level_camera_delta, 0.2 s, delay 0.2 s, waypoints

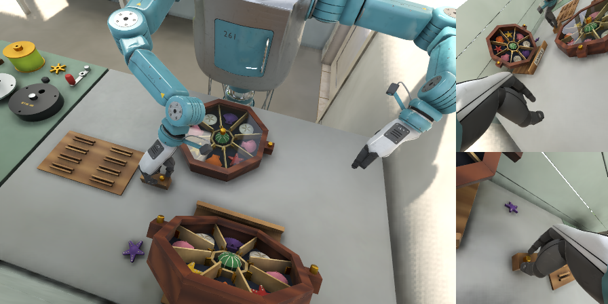R -145 583 284, 0 100 1, -82 0 -57, 13, tips 15 27 125, 15 67 126, 7 43 74. L 391 498 310, 0 100 0, 77 0 64, 15, tips 15 -26 124, 15 -68 126, 6 -43 74. Base. Camera 629, 6 84 54, 100 -7 0

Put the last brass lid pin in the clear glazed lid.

R500500500500500500491t500506500i500493500m500500500 L499500500500500500501t500500500i500501500m500500500 B500500500
